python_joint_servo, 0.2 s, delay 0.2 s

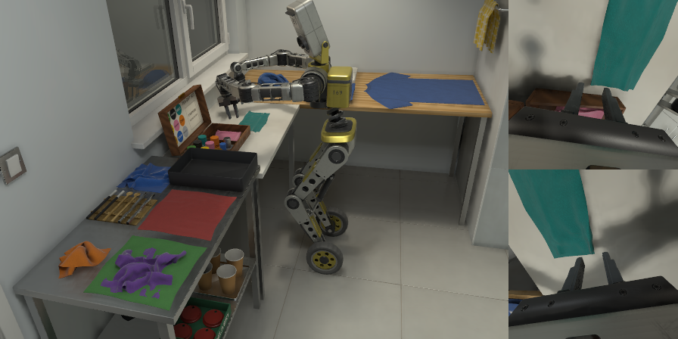R joints 87 37 -91 73 95 -96 -53, 500 -228 77, -20 0 -98, 98 0 -20, 34. L joints 85 3 -87 54 94 -97 -38, 502 9 77, -21 0 -98, -98 -1 21, 34. Torso joints 358. Base. Camera -242 2148 959, 25 -84 -48, -96 -26 -5
right.servo_j([1.517, 0.641, -1.585, 1.281, 1.667, -1.677, -0.928])
right.gripper.move(0.034)
left.servo_j([1.486, 0.056, -1.525, 0.945, 1.636, -1.688, -0.670])
left.gripper.move(0.034)
torso.move(0.358)
base.move(0.000, 0.000, 0.000)

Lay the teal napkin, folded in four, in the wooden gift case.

right.servo_j([1.518, 0.631, -1.585, 1.268, 1.664, -1.682, -0.956])
left.servo_j([1.479, 0.081, -1.517, 0.991, 1.640, -1.680, -0.623])
left.gripper.move(0.037)
